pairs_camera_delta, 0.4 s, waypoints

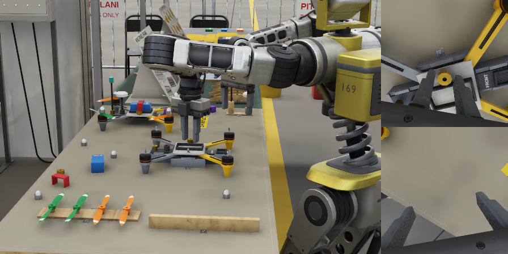R 155 -63 2076, -1 96 29, -71 -21 67, 96. L 0 30 1873, 0 96 28, 82 16 -55, 29. Base. Camera 619, 0 -96 -28

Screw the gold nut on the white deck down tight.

R: position x=+0 y=+0 z=+0 | L: position x=+0 y=+0 z=+0 rotation rx=+0.1 ry=-54.0 rz=-15.9 | base forward=+0 left=+0 turn_left=+0.0
